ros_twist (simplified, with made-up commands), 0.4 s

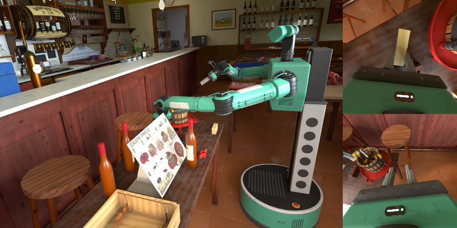R 628 -100 283, 79 21 -58, 25 -97 0, 33. L 801 380 82, 26 -20 -94, -61 -79 1, 27. Base. Camera 247 1578 665, 34 -87 -35, -94 -35 -6

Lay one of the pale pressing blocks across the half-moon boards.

right_twist: {linear: {x: 0.000, y: 0.000, z: 0.000}, angular: {x: 0.00, y: 0.00, z: 0.00}}
right_gripper: {position: 0.033}
left_twist: {linear: {x: -0.026, y: -0.088, z: 0.197}, angular: {x: 0.00, y: 0.00, z: 0.44}}
left_gripper: {position: 0.000}
cmd_vel: {linear: {x: 0.000, y: 0.000}, angular: {z: 0.000}}
